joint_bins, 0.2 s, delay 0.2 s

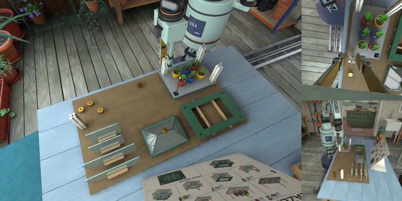R joints -10 34 129 0 17 36, 601 102 115, 0 0 -100, 43 90 0, 39. Torso joints 167. Base. Camera 1056 413 680, -37 -34 -86, -66 75 -1

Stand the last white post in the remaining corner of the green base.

129 115 119 128 149 126 57 128 128 128 128
